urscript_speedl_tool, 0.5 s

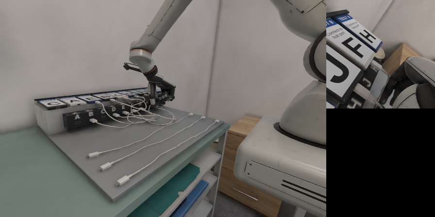R -10 211 775, 4 100 3, 63 -5 77, 0, tips 24 54 154, 26 78 157, 9 61 105, -14 57 94, -30 55 85. Base. Camera 254, 1 27 96, 100 -5 0

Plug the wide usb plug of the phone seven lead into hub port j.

speedl(in_tool([0.000, 0.000, 0.000, 0.00, 0.00, 0.00]), a=5)
rq_move(255)
set_thumb([0.001, 0.012, 0.001])
set_index([0.000, 0.000, -0.001])
set_middle([0.000, 0.000, 0.000])
set_ring([0.000, 0.000, 0.000])
set_little([0.000, 0.000, 0.000])
set_base([0.000, 0.000, 0.000])
